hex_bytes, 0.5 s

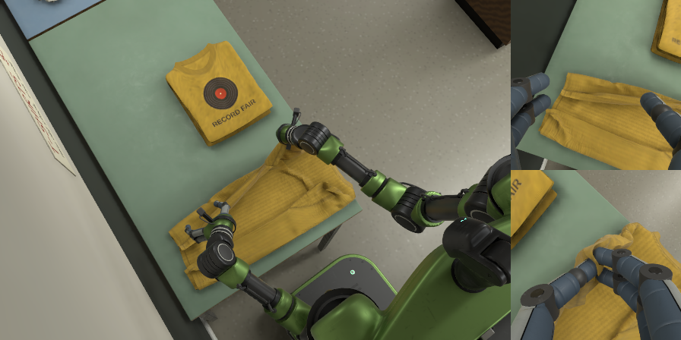R 96 1708 647, 5 94 35, 99 0 -17, 0, tips 0 -5 146, 12 6 147, -12 6 148. L -166 1563 339, -45 79 42, 69 0 72, 89, tips 0 54 146, 12 -52 147, -12 -52 147. Base. Camera 2715, -1 96 29, 100 1 0

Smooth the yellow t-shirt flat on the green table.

9566A18C083580F74CFFF8008008008008008008008008008008008008008008004B8800800800800800800800800800800800800
